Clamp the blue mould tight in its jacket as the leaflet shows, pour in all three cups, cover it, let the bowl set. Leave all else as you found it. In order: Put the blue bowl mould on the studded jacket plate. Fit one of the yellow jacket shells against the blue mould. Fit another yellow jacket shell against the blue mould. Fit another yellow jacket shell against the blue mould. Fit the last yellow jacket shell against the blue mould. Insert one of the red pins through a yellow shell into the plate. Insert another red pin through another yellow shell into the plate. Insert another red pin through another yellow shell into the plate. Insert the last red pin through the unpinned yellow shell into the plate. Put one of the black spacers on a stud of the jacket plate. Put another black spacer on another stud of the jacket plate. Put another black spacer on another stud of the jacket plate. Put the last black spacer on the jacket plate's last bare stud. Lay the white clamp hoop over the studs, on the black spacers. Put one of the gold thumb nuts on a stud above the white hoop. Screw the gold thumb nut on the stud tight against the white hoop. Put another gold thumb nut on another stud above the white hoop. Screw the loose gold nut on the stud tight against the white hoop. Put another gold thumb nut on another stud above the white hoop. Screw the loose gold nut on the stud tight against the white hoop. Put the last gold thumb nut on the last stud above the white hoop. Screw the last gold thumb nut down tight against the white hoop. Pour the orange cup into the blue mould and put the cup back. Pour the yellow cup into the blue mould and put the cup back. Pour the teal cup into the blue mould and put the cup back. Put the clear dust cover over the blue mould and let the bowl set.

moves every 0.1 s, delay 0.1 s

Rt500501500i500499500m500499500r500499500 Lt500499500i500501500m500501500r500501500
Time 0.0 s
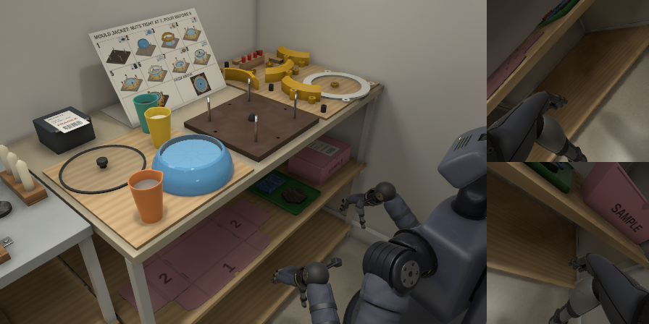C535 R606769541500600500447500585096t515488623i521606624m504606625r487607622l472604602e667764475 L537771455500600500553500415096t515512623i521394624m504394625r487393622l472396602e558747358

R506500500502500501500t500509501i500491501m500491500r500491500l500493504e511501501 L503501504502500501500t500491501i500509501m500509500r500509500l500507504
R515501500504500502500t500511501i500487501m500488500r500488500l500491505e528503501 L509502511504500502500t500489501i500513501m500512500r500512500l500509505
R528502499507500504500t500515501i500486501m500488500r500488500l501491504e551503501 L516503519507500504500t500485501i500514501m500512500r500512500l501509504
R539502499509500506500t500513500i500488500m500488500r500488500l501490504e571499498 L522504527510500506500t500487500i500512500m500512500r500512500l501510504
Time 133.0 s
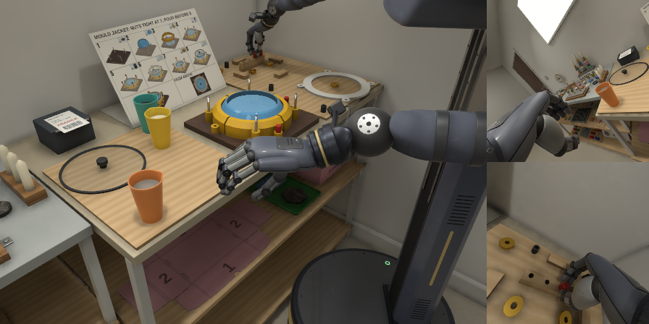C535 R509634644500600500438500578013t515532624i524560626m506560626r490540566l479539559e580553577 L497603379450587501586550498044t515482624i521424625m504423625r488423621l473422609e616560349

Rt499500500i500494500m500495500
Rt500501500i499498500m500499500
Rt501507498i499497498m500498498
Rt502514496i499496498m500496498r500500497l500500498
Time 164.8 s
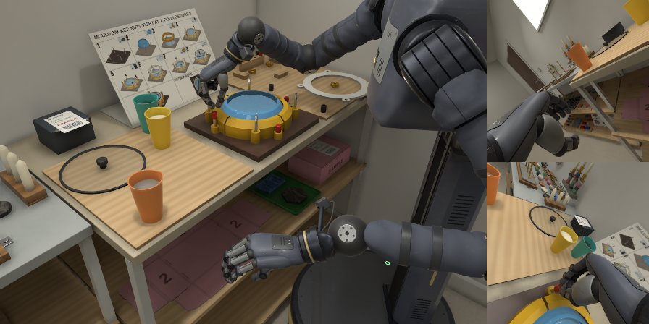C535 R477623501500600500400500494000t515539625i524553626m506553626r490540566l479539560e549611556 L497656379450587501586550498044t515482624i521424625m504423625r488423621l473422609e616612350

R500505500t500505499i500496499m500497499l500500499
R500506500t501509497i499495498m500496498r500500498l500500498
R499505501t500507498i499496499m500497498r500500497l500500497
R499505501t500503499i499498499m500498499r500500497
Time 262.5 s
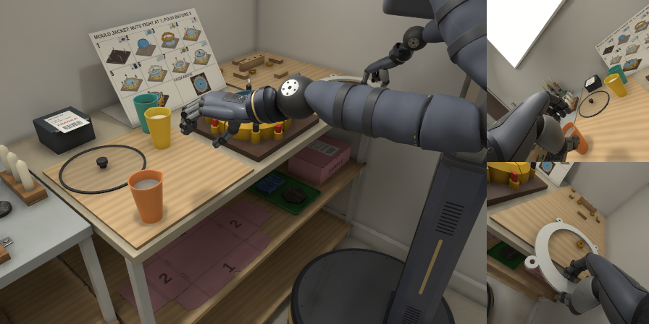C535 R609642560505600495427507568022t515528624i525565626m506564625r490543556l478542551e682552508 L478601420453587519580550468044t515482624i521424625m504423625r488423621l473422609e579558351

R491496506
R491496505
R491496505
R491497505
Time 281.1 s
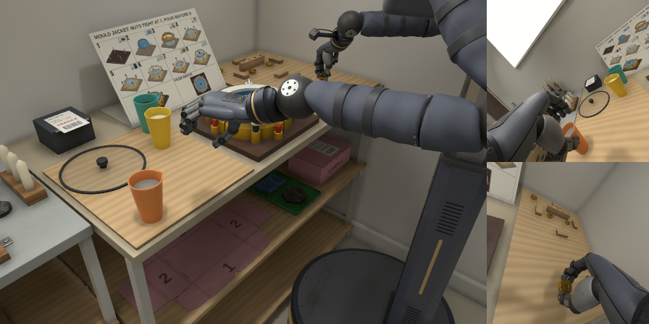C535 R563627560501600500472500596021t515527624i524562626m506564625r490542557l478541551e652574535 L478601420453586519580550468044t515482624i521424625m504423625r488423621l473422609e579558351

R471486456500482501500
R471486456499482500500
R470486457499481500500
R471486457500481500500e475510497
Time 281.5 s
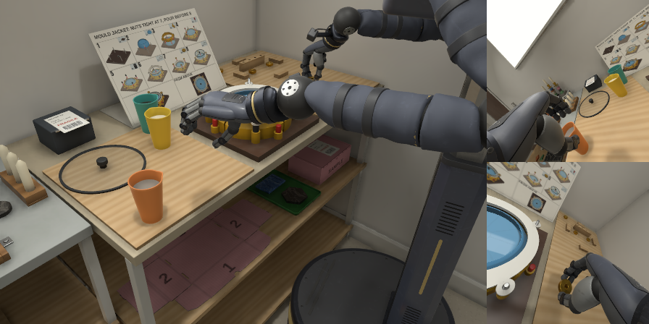C535 R550620540500600500447500585021t515527624i524562626m506564625r490542556l478541551e644578533 L478601420453587519580550468044t515482624i521424625m504423625r488423621l473422609e579558351

R472487458500482500500e474509497
R474490461499484500500e475508495
R482500473499489500500
R491510486500494500500
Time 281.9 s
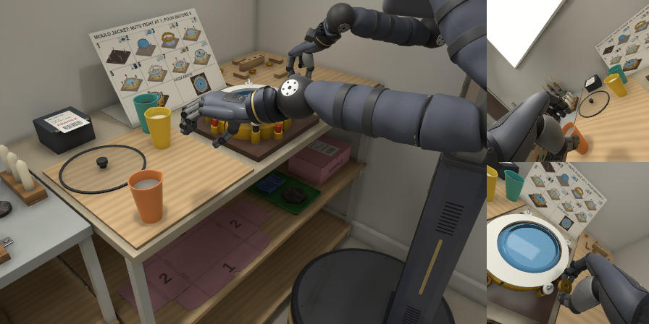C535 R538616523500600500427500569021t515527624i524562626m506564625r490542556l478541551e633582531 L478601420453587519580550468044t515482624i521424625m504423625r488423621l473422609e579558351

R497509495
R500503500499500501500
Rt502514496r500501500
hold
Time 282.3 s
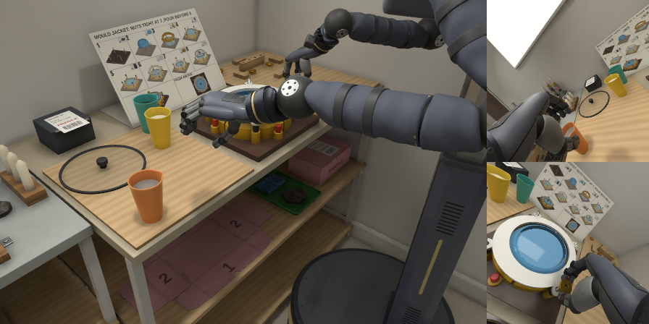C535 R537619521500600500425500567021t515527624i524562626m506564625r490542556l478541551e631583530 L478601420453587519580550468044t515482624i521424625m504423625r488423621l473422609e579558351

R500500500
hold
hold
R499503500
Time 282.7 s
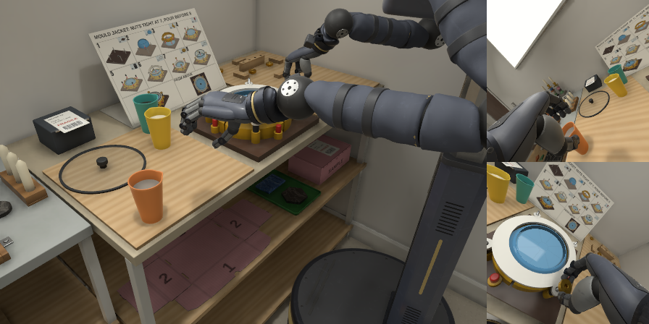C535 R537619521500600500425500567021t516528624i524562626m506564626r490543556l478541551e632583530 L478601420453587519580550468044t515482624i521424625m504423625r488423621l473422609e579558351

R498506501
R499507501
R500507500
hold
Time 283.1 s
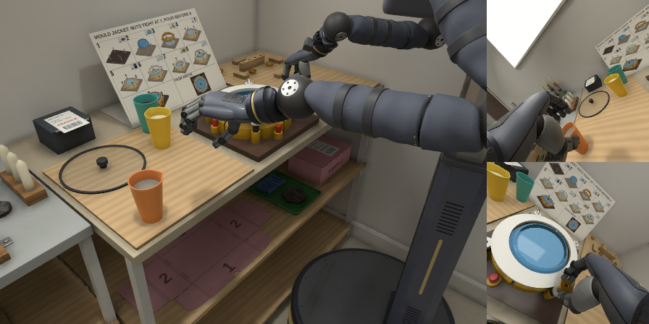C535 R536621521500600499425500567021t516527624i524562626m506564625r490543556l478541551e632583530 L478601420453587519580550468044t515482624i521424625m504423625r488423621l473422609e579558351

hold
R499501501
hold
Rt502517496i498492498m499492497
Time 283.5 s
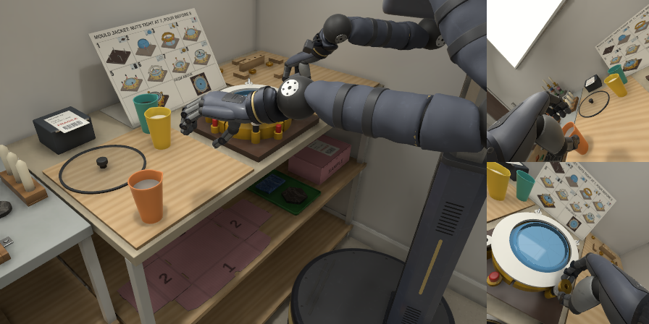C535 R536622521500600499425500567021t516527624i524562626m506564625r490543556l478541551e632583530 L478601420453587519580550468044t515482624i521424625m504423625r488423621l473422609e579558351

R500502501t503525492i498488496m499488495l500500501
R499505501t503527490i498487495m499487494
R500505501t502528490i498486495m500487494
R500504501t501522493i498490496m500491496
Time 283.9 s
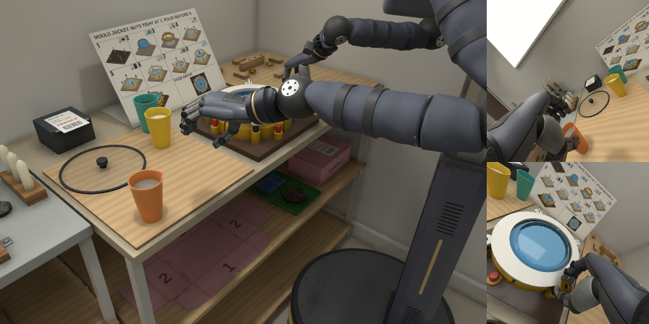C535 R536623521500600499425500567020t516527624i524561625m505563625r490543556l478541551e632583530 L478601420453586519580550468044t515482624i521424625m504423625r488423621l473422609e579558351

R500503501t500507498i499497499m500497499
Rt500499500i500501500m500501500
R499501501t500498500i500503501m500503501
Rt500498500i500504500m500504500
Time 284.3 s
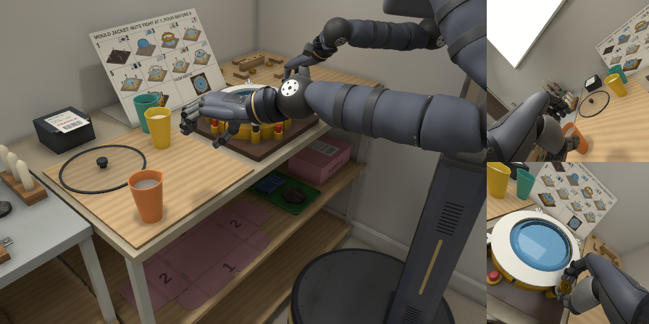C535 R536624521500600500425500567023t516525625i524562625m506564625r490543556l478541552e632583529 L478601420453586519580550468044t515482624i521424625m504423625r488423621l473422609e579558351

Rt500497500i500505500m500505500
R500500500t499490500i500514500m500512500r500499502l500500501
Rt499481499i500519500m500517500r500498506l501497503
Rt499487500r500499504l501498505
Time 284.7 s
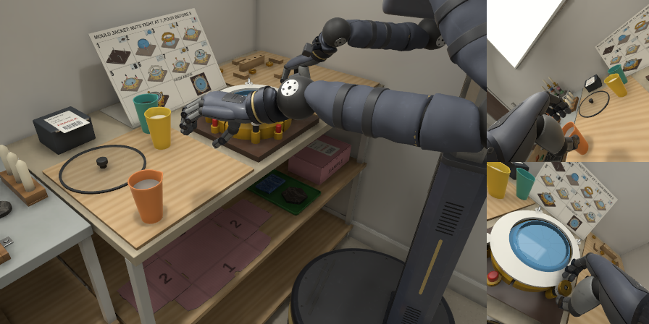C535 R536624521500600500425500567040t516518625i524573626m506573625r490542557l478541552e632583529 L478601420453587519580550468044t515482624i521424625m504423625r488423621l473422609e579558351

Rt500495500m501508500l500499503
Rt500501500r500500502l500500502
Rl500500502
Rr500500502
Rr500500502l501500502
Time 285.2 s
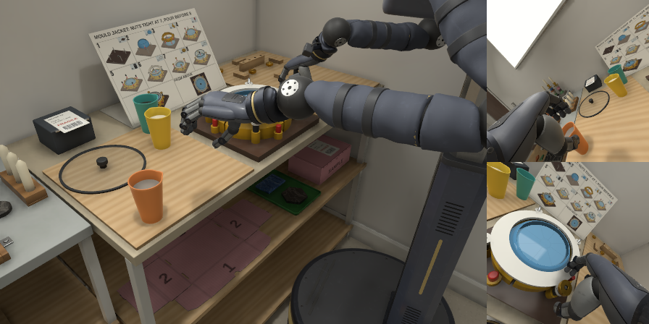C535 R536624521500600500425500567060t515509624i524584625m507584625r490541563l478539557e632583529 L478601420453587519580550468044t515482624i521424625m504423625r488423621l473422609e579558351

Rr500500502l501500502
Rr500500502
hold
Rr500499501
Rr500499501
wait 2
R498500502
R495500505
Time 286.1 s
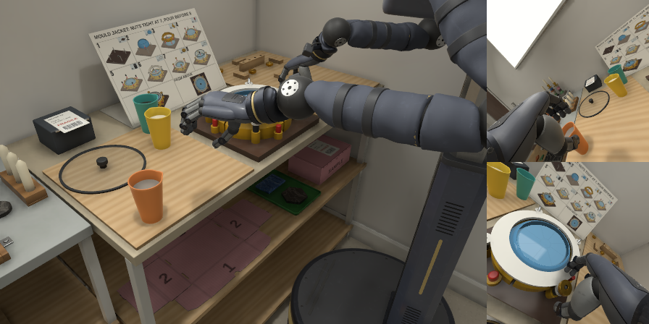C535 R536624521500600500425500567060t515509624i524584625m507584625r490540566l479539559e632583529 L478601420453587519580550468044t515482624i521424625m504423625r488423621l473422609e579558351

R494500506
R495501505
R496501504
R495500503
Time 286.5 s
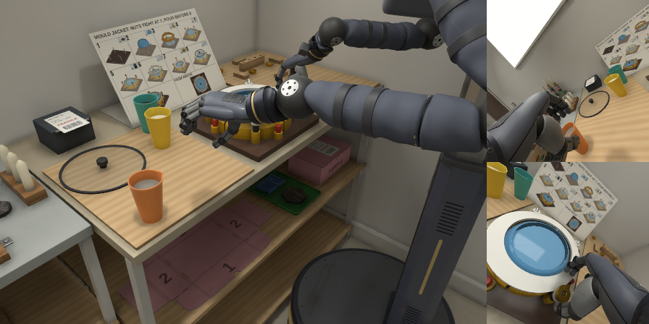C535 R534625524500600500425500567060t515509624i524584625m507584625r490540566l479539559e630583530 L478601420453587519580550468044t515482624i521424625m504423625r488423621l473422609e579558351

R488500499500496500500
R481500496500492500500t500502500
R478499501500491500500t500505500
R479499510500491500500t500508500
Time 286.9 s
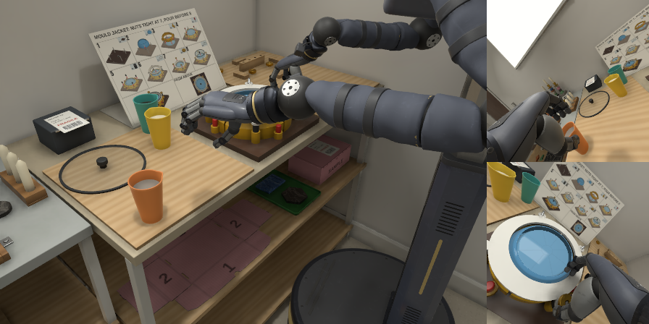C535 R528625523500600499421501561066t515503624i524584625m507584625r490540566l479539559e626583531 L478601420453586519580550468044t515482624i521424625m504423625r488423621l473422609e579558351

R488500517501491500500t498509500e494494522
R499500519501491501500t496509500
R510500514500490500500t495505500
R518500506499490500500t496501500
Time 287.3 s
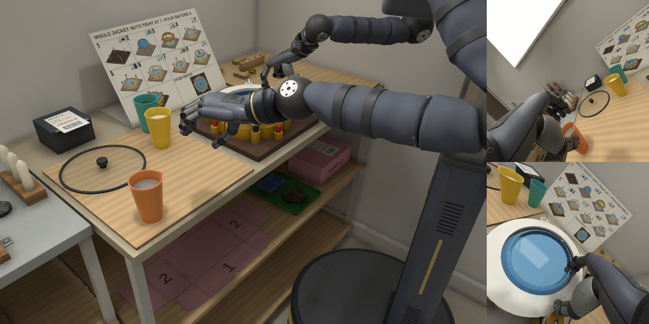C535 R524625529500600500413500550056t516513624i524584625m507584625r490540566l479539559e623581539 L478601420454587519580550468044t515482624i521424625m504423625r488423621l473422609e579558351

R519500495500490500500t499497500
R516500486500491500500t500495500
R508501479500491500500t502493500
R499501476499491500500t505492501
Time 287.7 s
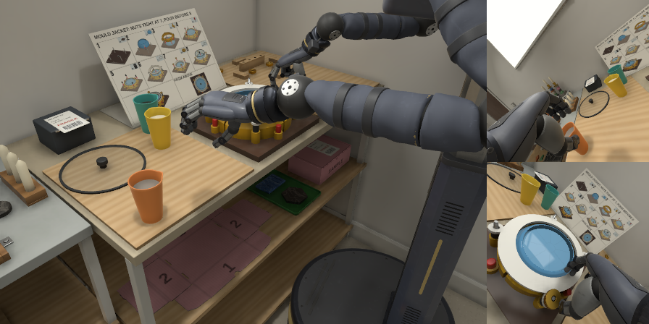C535 R532625527500600500407500537056t510513624i524584625m507584625r490540566l479539559e630578544 L478601421453587519580550468044t515482624i521424625m504423625r488423621l473422609e579558351

R488499479499491500500t508495501
R480499486500491500500t509500501
R477499496500491501500t507505501
R479499507500491501500t504508500
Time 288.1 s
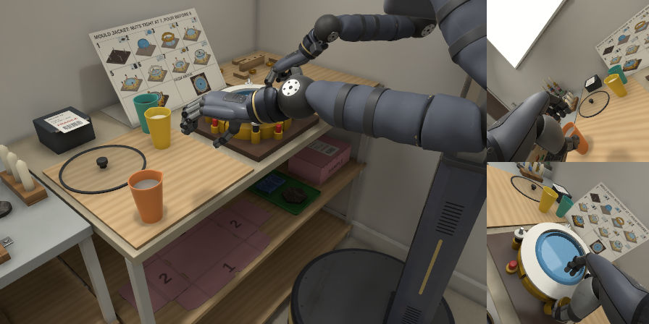C535 R527625519501600500403501523068t517501624i524584625m507584625r490540566l479539559e626578544 L478601420453586519580550468044t515482624i521424625m504423625r488423621l473422609e579558351

R489500515500491500500t500508500
R499500518500491500500t496507500
R510500515500491500500t492504500
R518501509500490500500t490500500
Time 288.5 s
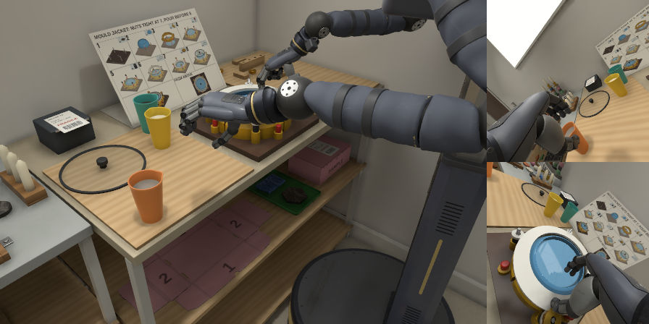C535 R523624524500600500401500510055t523514624i524584625m507584625r490540566l479539559e622576551 L478601420453587519580550468044t515482624i521424625m504423625r488423621l473422609e579558351

R521502498500490500500t491494500
R520502488500490500500t495490500
R512501479500490500500t499488500
R502500476500491500500t503490500e493501501
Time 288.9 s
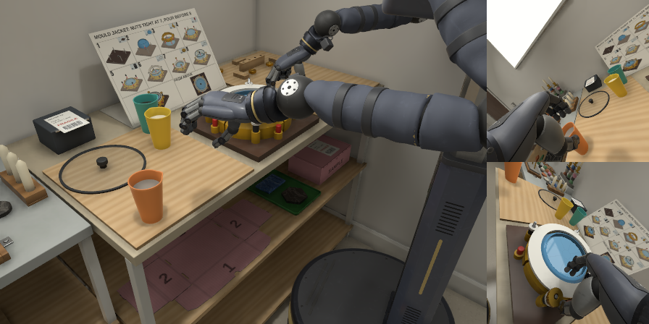C535 R531625523500600500400500495057t509513624i524584625m507584625r490540566l479539559e628571556 L478601421453587519580550468044t515482624i521424625m504423625r488423621l473422609e579558351

R490499478499491500500t506495500
R483499484499492500500t508501501
R485499491500495500500t507506501
Rt502509500
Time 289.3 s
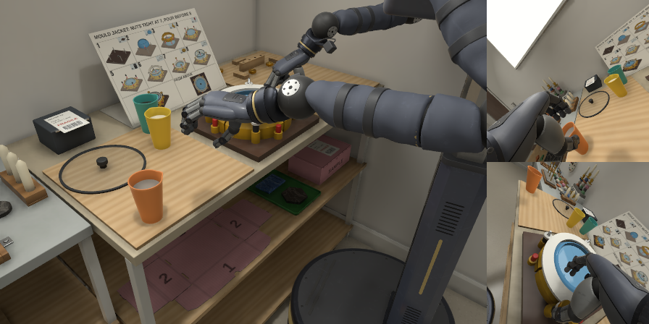C535 R528625515500600500401500483069t516500624i524584625m507584625r490540566l479539559e623572557 L478601420453586519580550468044t515482624i521424625m504423625r488423621l473422609e579558351

Rt500510500
Rt498508500
Rt497505500
Rt496503500
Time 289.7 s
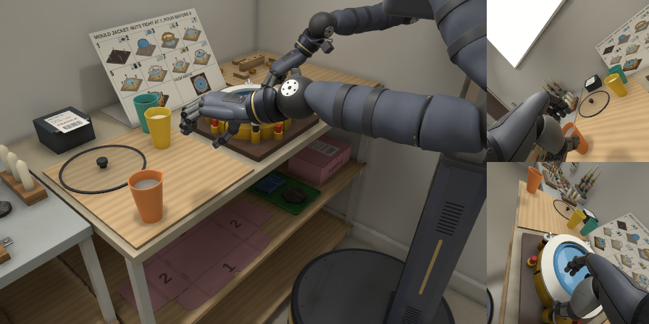C535 R527625515500600500402500483059t519510624i524584625m507584625r490540566l479539559e621572557 L478601420453587519580550468044t515482624i521424625m504423625r488423621l473422609e579558351

R495500502500498500500t496501500
R488500506500494500500t496500500
R488500512500491500500t495500500
R495500517500490500500t494499500
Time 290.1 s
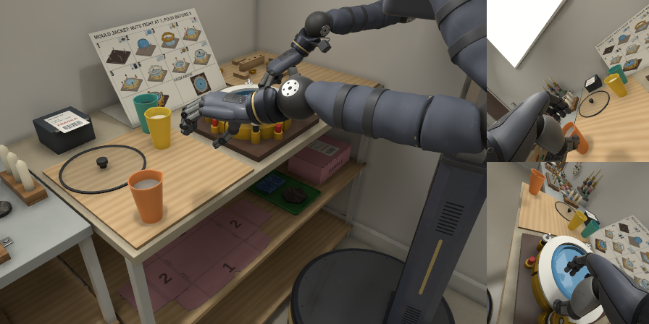C535 R523624516500600500403500477057t517512624i524584625m507584625r490540566l479539559e619571558 L478601420453586519580550468044t515482624i521424625m504423625r488423621l473422609e579558351

R506501516500490500500t496498500
R516501511500491500500t498497500
R521499502499491500500t502498500
R520499492499491500500t503498500
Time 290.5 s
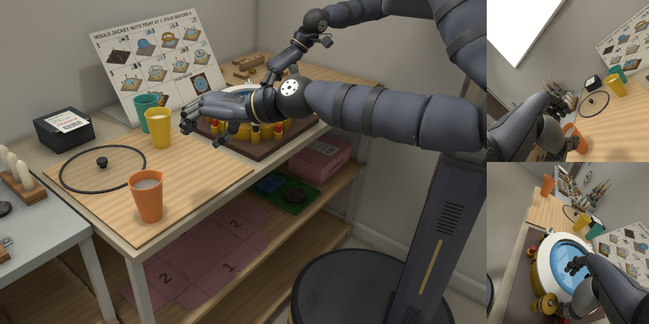C535 R527625522500600500407500464059t512511624i524584625m507584625r490540566l479539559e619565565 L478601421453587519580550468044t515482624i521424625m504423625r488423621l473422609e579558351

R515500484500491500500t504498500
R507500478500491500500t505500500
R497500477500491500500t506502501
R487499480499491500500t506505501
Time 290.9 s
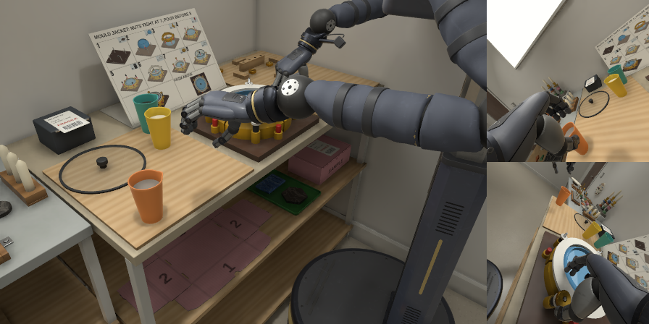C535 R533625516500600500413501451066t513503624i524584625m507584625r490540566l479539559e622563567 L478601421453586519580550468044t515482624i521424625m504423625r488423621l473422609e579558351

R481499489499491500500t504508501
R479499499500491500500t500510500
R484499510500491501500t496509500
R493500518500490501500t492505500
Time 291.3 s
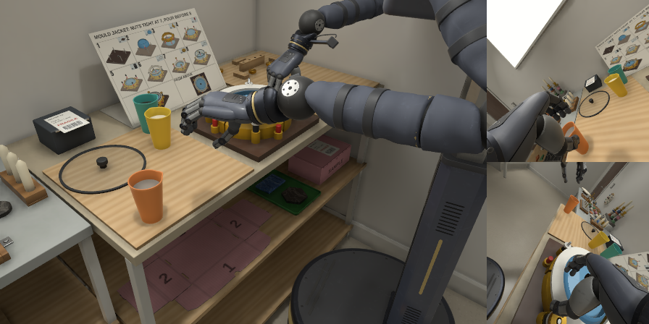C535 R526625512501600500420500440058t523511625i524584625m507584625r490540566l479539559e613564566 L478601420453586519580550468044t515482624i521424625m504423625r488423621l473422609e579558351

R506501519500490500500t493501500
R516501515500491500500t494497500
R521501506500491500500t496493500
R523501495500490499500t500491500
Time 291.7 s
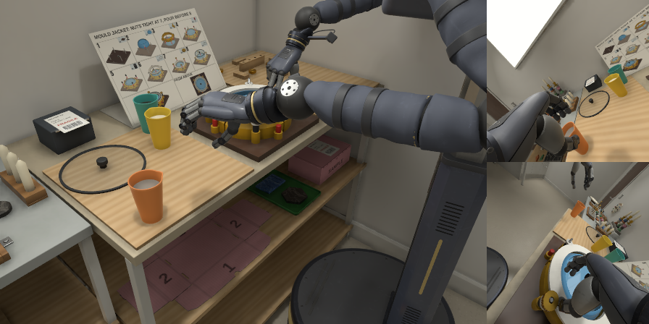C535 R529624519500600500430500429051t511518624i524584625m507584625r490540566l479539559e612559572 L478601420453587519580550468044t515482624i521424625m504423625r488423621l473422609e579558351

R519501486500491499500t504491500
R511500478500491500500t508494500
R501500476500491500500t510499501
R489499478499491500500t508505501
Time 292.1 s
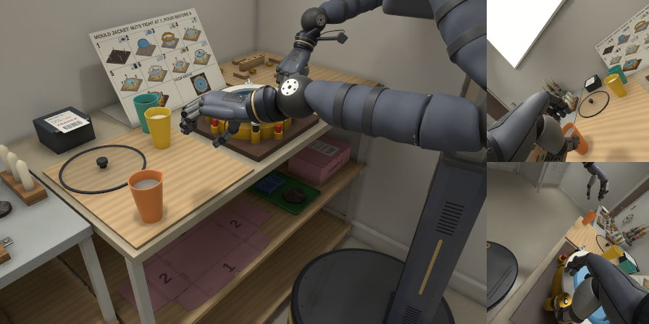C535 R535625515500600501439500421067t510503623i524584625m507584625r490540566l479539559e614558573 L478601421453587519580550468044t515482624i521424625m504423625r488423621l473422609e579558351

R482499487500491500500t503508500
R480499499500491500500t498510500
R485499511500490500500t493509500
R493499519500490501500t490503500
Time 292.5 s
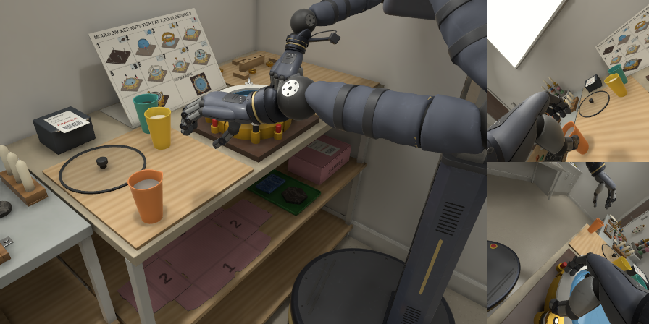C535 R529625509500600500452500413057t524512624i524584625m507584625r490540566l479539559e606559570 L478601420453586519580550468044t515482624i521424625m504423625r488423621l473422609e579558351

R504501521500490500500t490498500
R514501518500490500500t492492501
R521501510501491500500t496488501
R524501499501491499500t501488501
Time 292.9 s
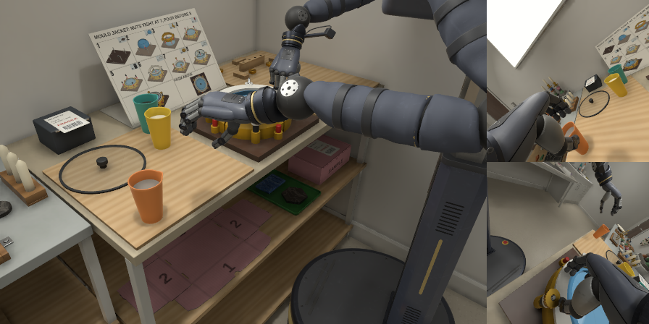C535 R530624516500600500463499407051t511519623i524584625m507584625r490540566l479539559e605556573 L478601420453587519580550468044t515482624i521424625m504423625r488423621l473422609e579558351

R521501487500491499500t505491500
R514500478500491500500t508497500
R504500474500490500500t508502501
R491499474499490500500t505507501
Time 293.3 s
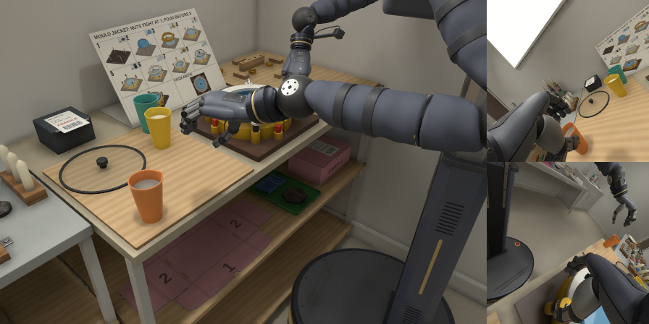C535 R539625511500600501478500402069t514500624i524584625m507584625r490540566l479539559e608556574 L478601421453586519580550468044t515482624i521424625m504423625r488423621l473422609e579558351

R480499483500491500500t499504501i500499500m500499500
R473499498500491500500t496510500i499496500m500496499r500500499l500500499
R477500515500490500500t495517499i499490499m500491498r500500497l500500498
R489500528500490500500t499526496i499486498m499486497l501500497
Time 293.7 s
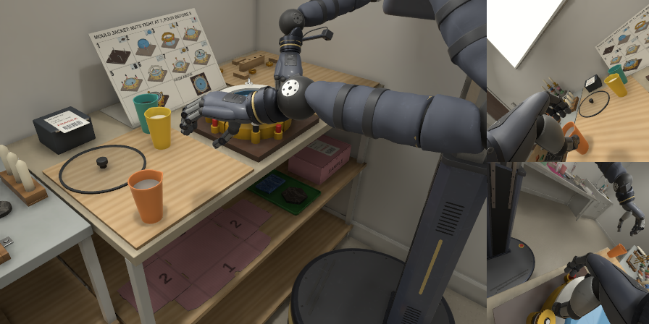C535 R531625507500600500492500400058t517509625i524582625m507582625r490540565l479539559e598559569 L478601420453586519580550468044t515482624i521424625m504423625r488423621l473422609e579558351

R505500532500491500500t500520497i499488499m499488498r500500497
R520501531500491500500t499496501i501502501m500501502r500500502l500500502e514488513
R522502523500493500500r500500502l500500502
R514502512t503484503i501506501
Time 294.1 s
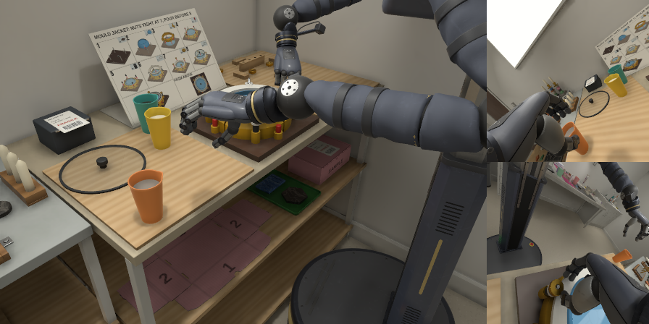C535 R534625520500600500506500400032t512526623i523573625m506573624r490540564l479539558e598555572 L478601420453587519580550468044t515482624i521424625m504423625r488423621l473422609e579558351

Rt501494500r500500501l500500501
Rt500499500r500500501
hold
hold
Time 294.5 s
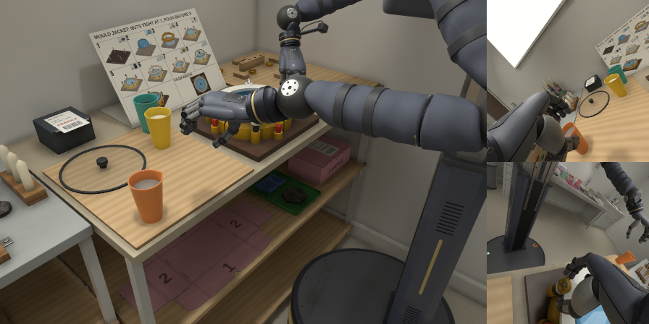C535 R537625521500600500507500400045t515516624i524576625m506576625r490540566l479539559e600554574 L478601420453587519580550468044t515482624i521424625m504423625r488423621l473422609e579558351

hold
hold
R500500499t500504500i500498500m500498500
R501500498t501513498i499494499m500494499r500501498l500500498
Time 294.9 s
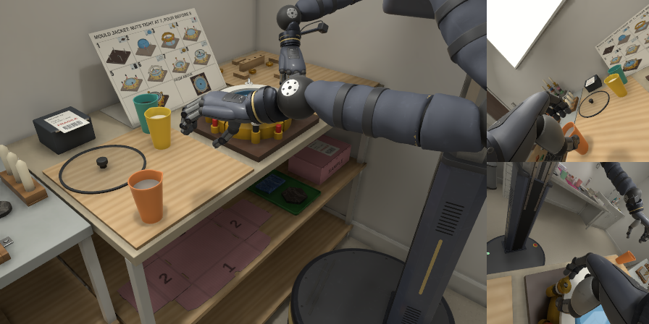C535 R537625521500600500507500400044t515517625i524576625m506576625r490540566l479539559e600554574 L478601420453586519580550468044t515482624i521424625m504423625r488423621l473422609e579558351

Rt500506500i500495500m500495500r500500501l501500500
Rt500504500i500495500m500495500r500500501l500500501
Rt499497500i500497500m500496500
Ri500496500m500495500
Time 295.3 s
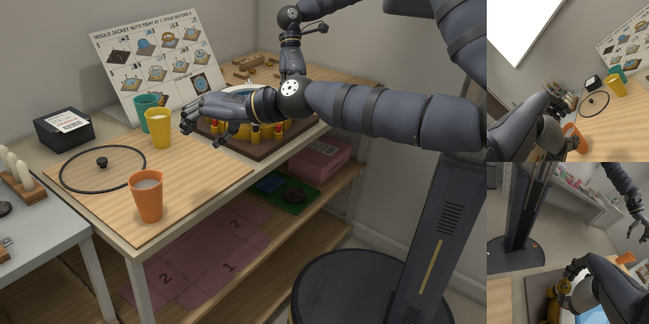C535 R537625521500600500507500400031t515524624i524570625m506570625r490540566l479539559e600554574 L478601420453587519580550468044t515482624i521424625m504423625r488423621l473422609e579558351

Ri500496500m500495500
Rt500499500i500496500m500495500
Ri500496500m500495500
Ri500496500m500495500
Ri500496500m500501500
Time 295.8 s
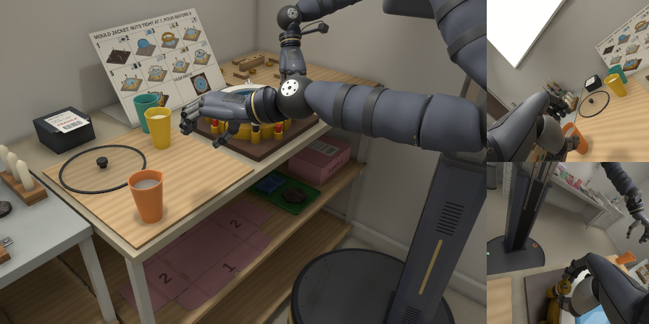C535 R537625521500600500507500400027t515522624i524564625m506563626r490540566l478539560e600554574 L478601420453587519580550468044t515482624i521424625m504423625r488423621l473422609e579558351

Rt500501500i500499500m500498499
Rt501512498i499495498m500494497r500500498l501500499
Rt502523494i498490496m499488495r500500497l501500497
Rt503530490i498485495m499484493
Rr500500497l501500497
Ri498484495m500484493r500500497l501500497
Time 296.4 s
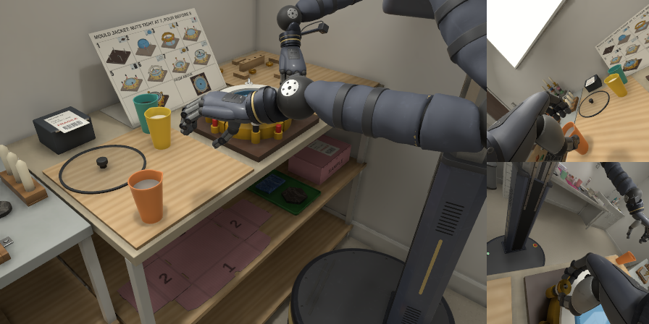C535 R537625521500600500507500400021t514526624i523562625m506562625r490540564l479539557e600554574 L478601420453587519580550468044t515482624i521424625m504423625r488423621l473422609e579558351

Rr500500497
Rt504528490m499484493r500500497l500500498
Ri497485494r500500497l500500498
hold
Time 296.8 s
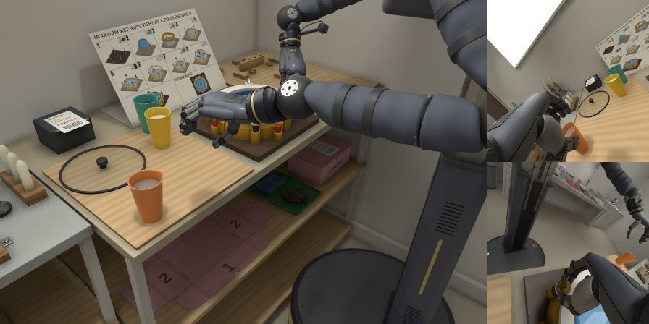C535 R537625521500600500507500400021t515526624i524562625m507561625r490540560l479539554e600554574 L478601420453587519580550468044t515482624i521424625m504423625r488423621l473422609e579558351

Rr500501498l500501498
hold
hold
Rr499501499l500501499
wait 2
R500500501500510500500r500501499l500501499
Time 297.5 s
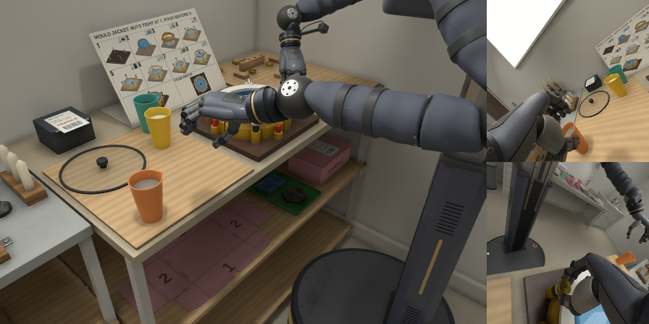C535 R537625521500600500507500400021t514526624i524562625m506561625r490541557l478541551e600554574 L478601420453587519580550468044t515482624i521424625m504423625r488423621l473422609e579558351

R500500501500521500500
R500500501500525500500
R500500501500525500500
R500500501500526500500
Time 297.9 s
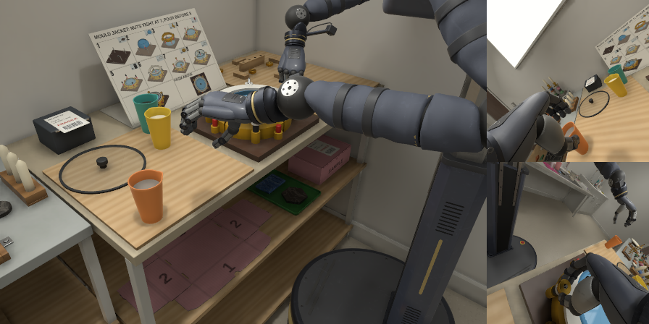C535 R537625521500600500478500402021t514526624i524562625m506561625r490542556l478542551e606554575 L478601420453587519580550468044t515482624i521424625m504423625r488423621l473422609e579558351

R501500501500526500500
R501500501500526500500
R500500501501526500500t507528490r500501500
R500500501501526500500
